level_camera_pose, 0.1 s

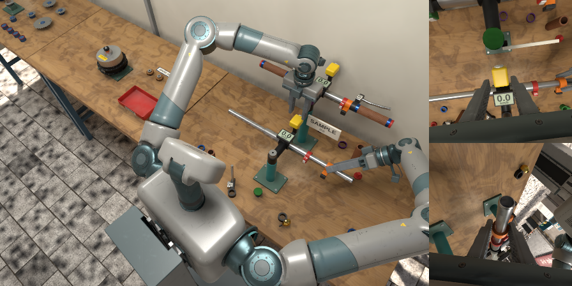R 330 1108 631, -84 54 11, -49 -65 -58, 34. L 221 991 809, 0 100 0, 77 0 -63, 44. Base. Camera 1279, -8 82 57, 100 9 0
R583777408416554511451435442034 L555748452500600500577500437044 B500500500

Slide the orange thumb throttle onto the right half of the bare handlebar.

R574777415416554511451435442024
